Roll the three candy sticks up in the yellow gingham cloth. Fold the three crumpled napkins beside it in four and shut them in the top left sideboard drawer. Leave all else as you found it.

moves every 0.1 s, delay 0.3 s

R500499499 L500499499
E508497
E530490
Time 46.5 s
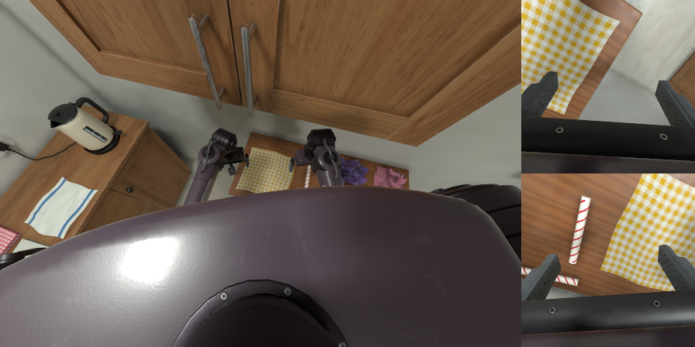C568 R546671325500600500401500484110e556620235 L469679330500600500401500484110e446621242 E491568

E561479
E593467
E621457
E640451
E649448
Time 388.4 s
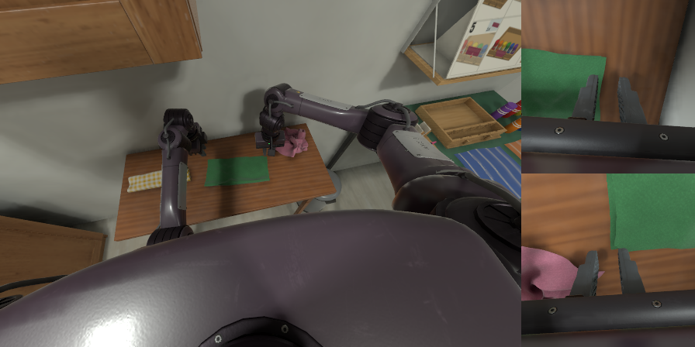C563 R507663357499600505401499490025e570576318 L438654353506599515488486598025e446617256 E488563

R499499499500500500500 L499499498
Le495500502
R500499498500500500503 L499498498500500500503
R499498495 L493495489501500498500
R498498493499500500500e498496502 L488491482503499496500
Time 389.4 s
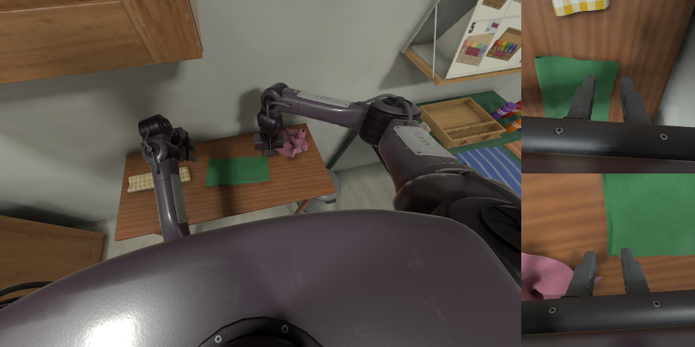C563 R507662355499600503401500490028e570574319 L432649345513597520485482597028e450619250 E488563

R498497493 L488493481502500497500
R498497492e498496502 L487493478502499496500
R499498495 L493496488e500500497
Le493500502
R500501498499500500503 L497500496500500500503
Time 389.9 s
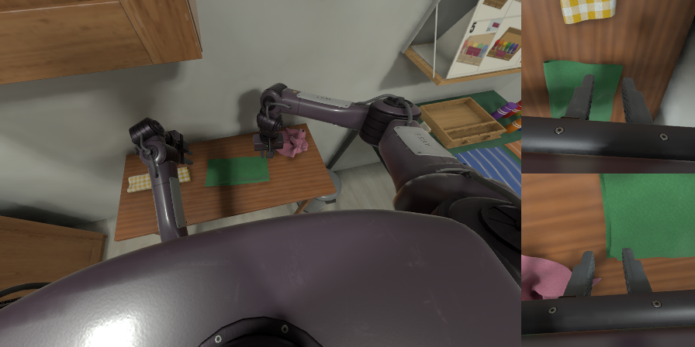C563 R506661353499600503401500490031e570573319 L428648340517596523484480597031e451620246 E488563

R498500494 L488497482502500498500e502502493
R496498489499500500503e497496502 L480493469504500495503e507502488
R496497486e497494503 L475493462504499495500e507501488
R496497486499500500503e496494503 L473495460503499495503e504501489
R496499486e496493503 L472497459503499495500e500502490
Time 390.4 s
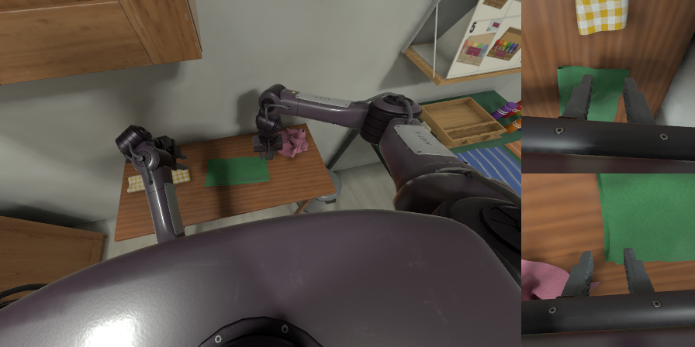C563 R505662351499600502401500490037e570573319 L424647334519595525483478596037e450621244 E488563

R496500487499500499500e495493503 L475498464503499495500e499502493
Re496496502 L486499479
R500499497
hold
hold
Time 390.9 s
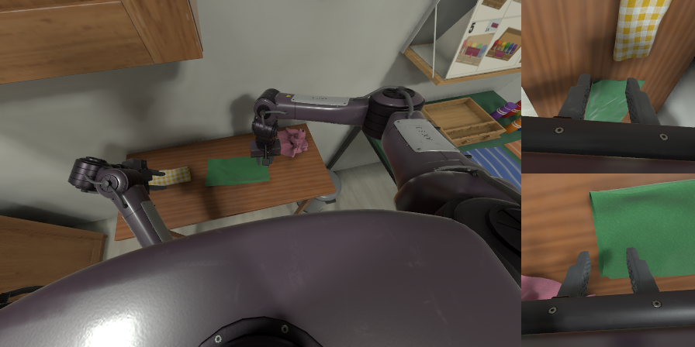C563 R503661345500600500401500490040e569569321 L411644315528591532478473594040e454622238 E488563

L500499499
hold
L499499499
hold
L500499499
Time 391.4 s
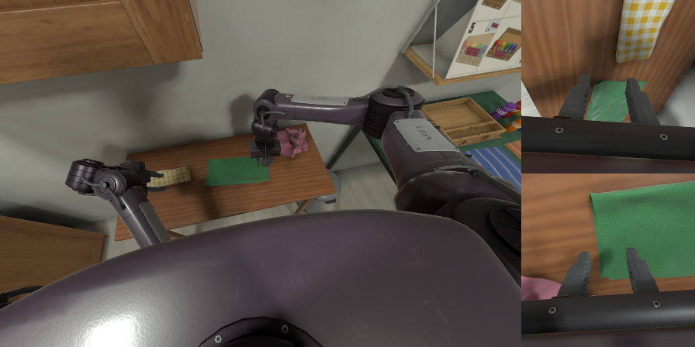C563 R503661344501600500400501490040e569569321 L411645314528591531479474594040e453622237 E488563

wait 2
R500512501499500502500 L500499499
R500525502499500503500
R501526501499500503500
R500519501500500503500
R500513500
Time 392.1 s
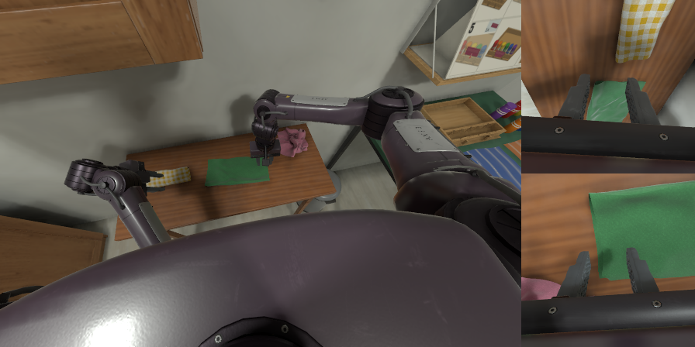C563 R503663345499600500400499490040e569570321 L410644314528591531479474594040e453622237 E488563

R501510499500500501500
R500506499
R501504499
hold
hold
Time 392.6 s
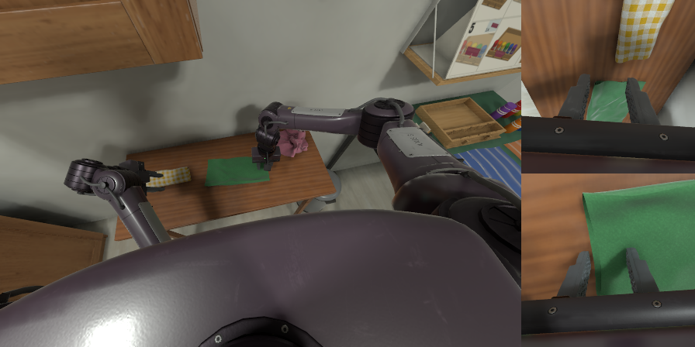C563 R503674345495600498401495490040e568575319 L410644314528591531479474594040e453622237 E488563

hold
R501502499
R501502499500500500497
hold
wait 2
R500502499500500501497
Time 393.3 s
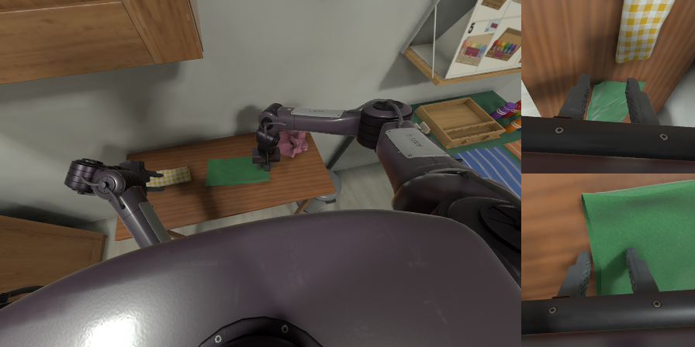C563 R503674346496600499401496490039e568576319 L410644314528591531479474594040e453622238 E488563

R499502499500500501497
R498502499500500501497
R497502498
R495502498500499501497
R494502498
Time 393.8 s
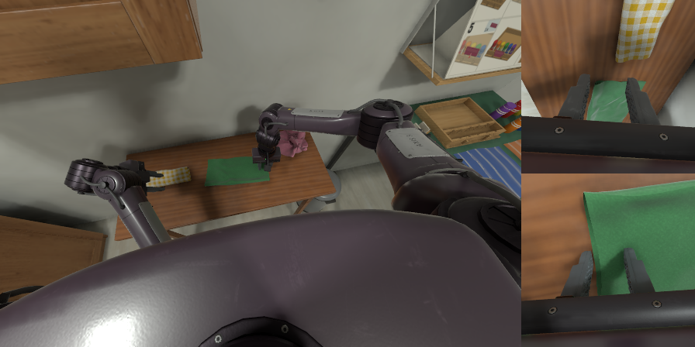C563 R504674346496600499401496491033e568576319 L410644314528591531479474594040e453622238 E488563

R493502498499500502497
R493502498
R493502498500499502497
R493502497
R493502497500499501497
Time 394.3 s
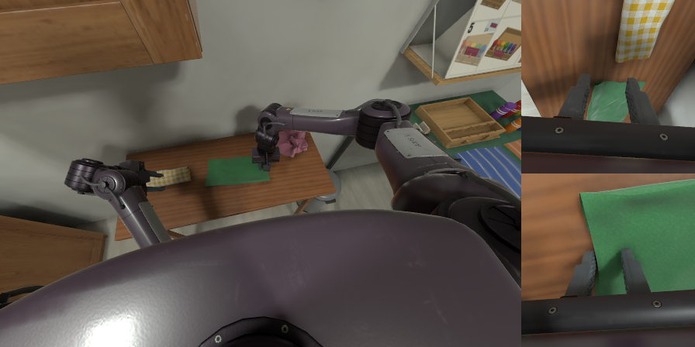C563 R503674346496600499400496491029e567576319 L410644314528591531479474594040e453622238 E488563

hold
R495502497499500501497
R496502498
R497502498500500501497
R496502498
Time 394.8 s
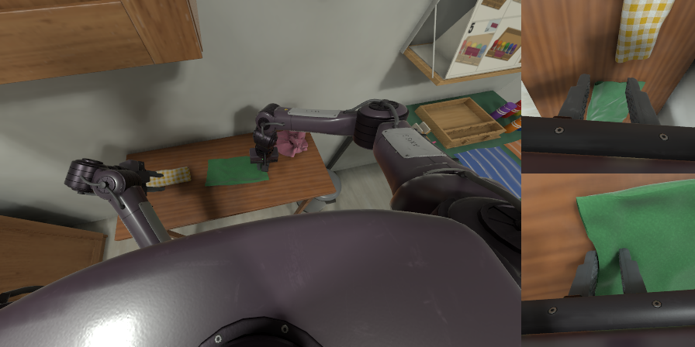C563 R501674346496600499401496490021e566576319 L410644314528591531479474594040e453622238 E488563

R497502498500500501497
R496502497
R497502497500500500497
hold
R500502498499500500497
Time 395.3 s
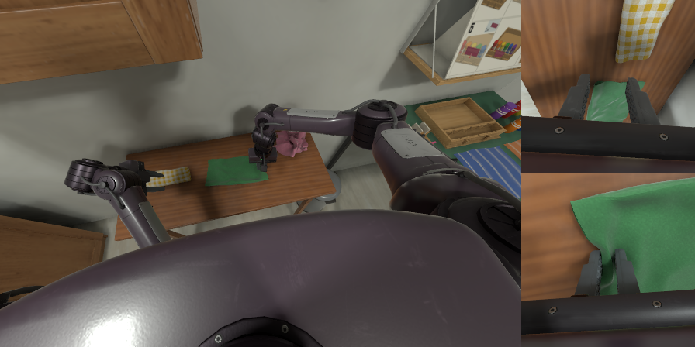C563 R500674346495600499401495490015e565576319 L410644314528591531479474594040e453622238 E488563

R500502498
hold
hold
R500501498500500499497
R501501498500500499497
R501501498500500500497
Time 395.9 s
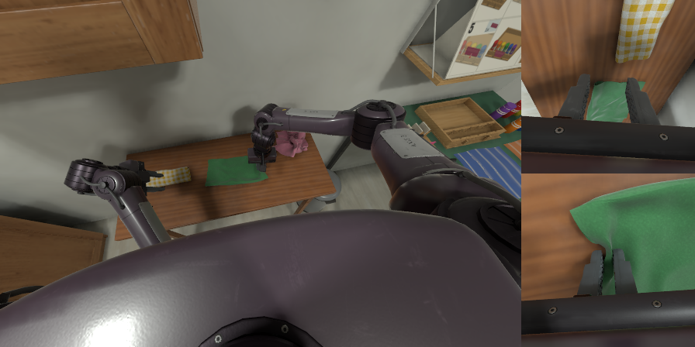C563 R499674345495600499401494490011e565576319 L410644314528591531479474594040e453622238 E488563

hold
hold
hold
hold
hold
hold
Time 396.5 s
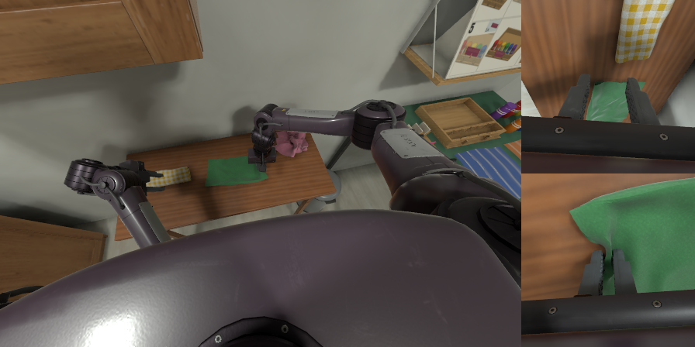C563 R499674345495600499401495490011e565576319 L410644314528591531479474594040e453622238 E488563

R501501498500500500495
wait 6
R499494498500500499505
R497487498e498492503
R493481499501500500500e497490504
R491480498502500500500e496491504
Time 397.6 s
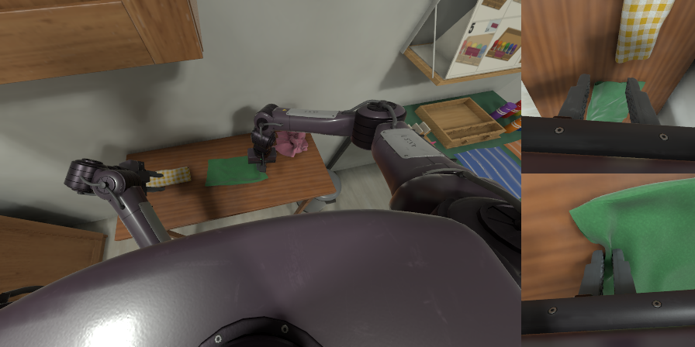C563 R499674345495600499401495490010e565576319 L410644314528591531479474594040e453622237 E488563

R488479497
R485478498502500500500
R481479498502501500500
R477481497502501499500
R474483497502500499500
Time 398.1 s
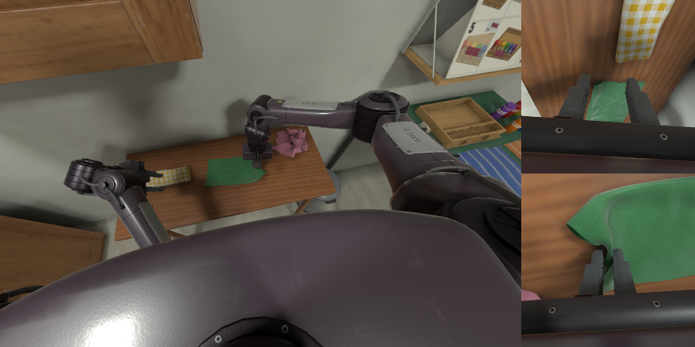C563 R494664344495600501401495490010e564572321 L410644314528591531479474594040e453622237 E488563

R471485496502500500500
R469488496502501500500
R470492496502501500500
R481496497
R495498499501500500500
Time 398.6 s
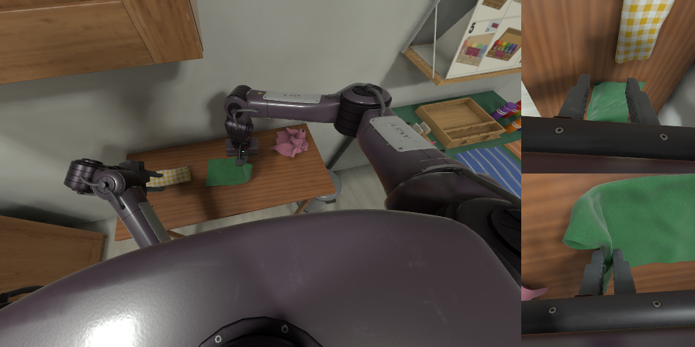C563 R479655343496600505400496491010e553569323 L410644314528591531479474594040e453622237 E488563

hold
hold
hold
hold
hold
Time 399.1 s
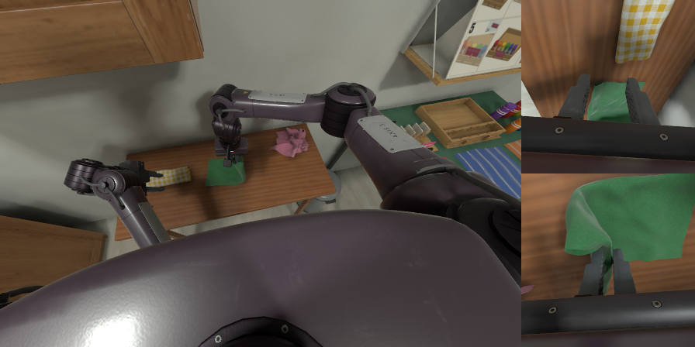C563 R473653343496600507400497492010e545568322 L410644314528591531479474594040e453622237 E488563

R486500498501500500500
R472501496503500500500
R468505495504500500500
R470509496504501500500e468500491
R473511497504501500500
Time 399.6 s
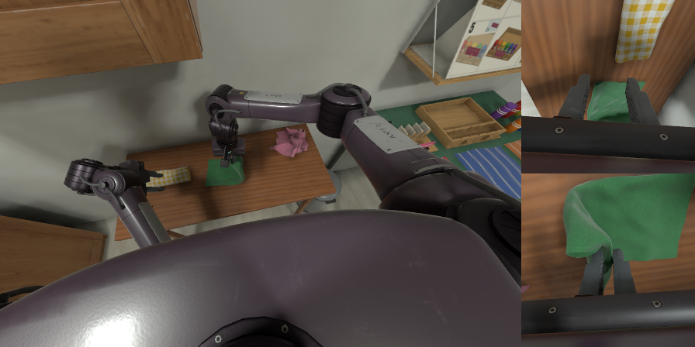C563 R466654342496600509400497492010e539569321 L410644314528591531479474594040e453622237 E488563

R477513498504500500500
R481516497503500500500
R484516498504501501500
R487516498504501501500
R491517498504500500500
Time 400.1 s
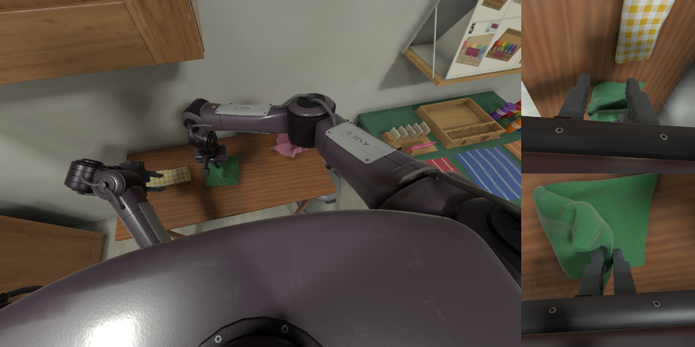C563 R453660341497599515400498492010e526570317 L410645314528591531478474594040e454622237 E488563

R495515498504500500500e491512490
R497512498e496515491
R499507499502500500500
R501502499
hold
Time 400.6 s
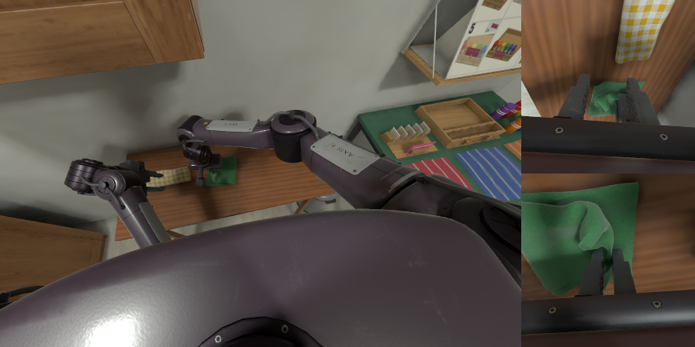C563 R447669340497598521400498493010e518575310 L411644314528591531478474594040e454622237 E488563

hold
hold
hold
R502498500
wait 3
R502499499500500500506
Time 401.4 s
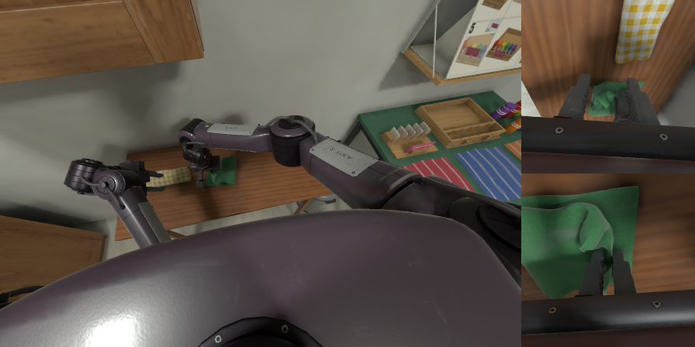C563 R447670340497597523400499493010e518577309 L411644314528591531478474594040e454622237 E488563

hold
R501499499500500501510
R501499499500500501504
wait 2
R500499499
R499499498499500501510
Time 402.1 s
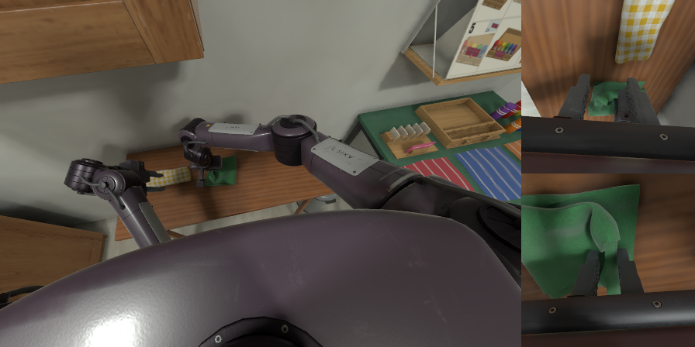C563 R447670340497597522400498493020e518577310 L411644314528591531479474594040e453622237 E488563

R496499498499500502508e500505497
R494499499500499502500
R493500498500499502500
R490500497500499503500
R488500498500500503500
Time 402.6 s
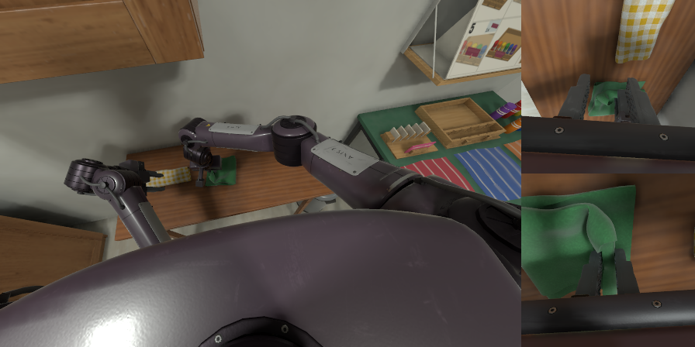C563 R446670340495598521400496493014e518578309 L411644314528591531478474594040e454622237 E488563

R487500498499500502500e488505489
R490499498
R497500499500500501500
hold
R502499499
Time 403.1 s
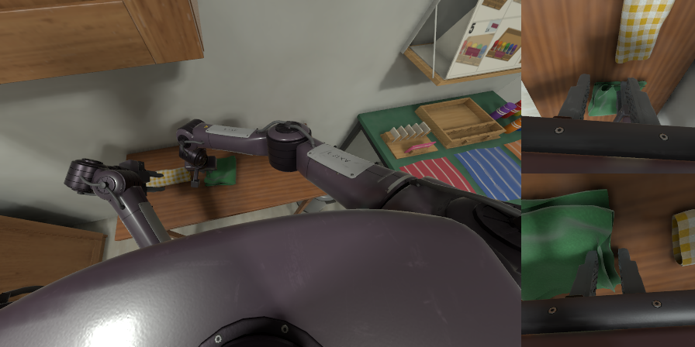C563 R439671339491598520401492492022e514580305 L411644314528591531478474594040e454622237 E488563

hold
hold
hold
hold
hold
R500487498
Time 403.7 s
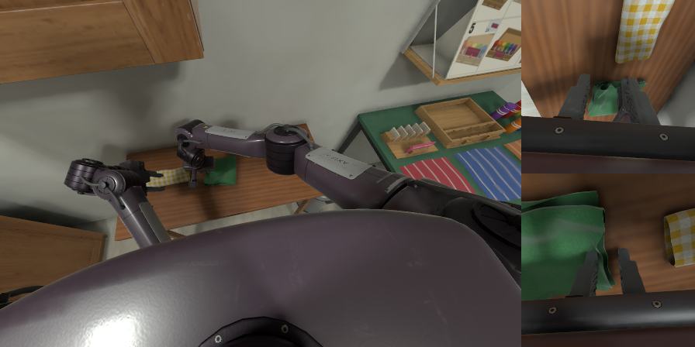C563 R438671339490597520401492492022e514580305 L411644314528591531478474594040e454622237 E488563

R500475498500499500500
R505473499499497499500
R512476498498495498503
R520478497497493498500
R529480497496493498500
R539482497496494498500
